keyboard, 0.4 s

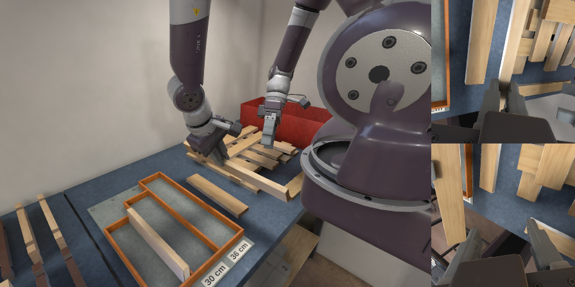R 153 298 599, -22 83 -52, 31 56 77, 63. L 10 301 516, 33 89 33, 62 -46 63, 13. Base. Camera 456, -1 44 90, 100 2 0

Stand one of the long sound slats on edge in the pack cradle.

R> a2 f12 w72 i10 q21 l2 L> a77 f20 w4 k14 j14 x13
